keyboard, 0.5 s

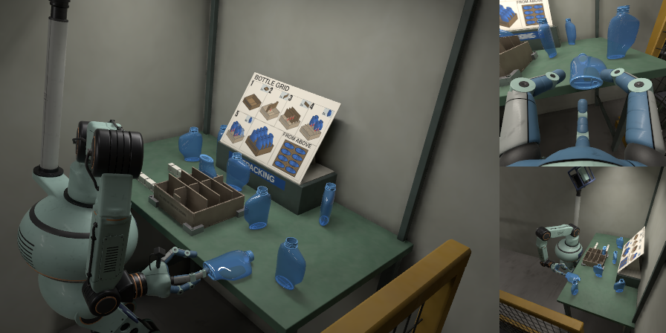R -60 772 971, 84 4 55, 43 57 -70, 61, tips 0 -38 147, 33 19 147, -34 19 147. Base. Camera 805, 4 43 90, 99 -10 0

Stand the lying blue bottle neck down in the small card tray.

> d3 f7 s1 i2 l1
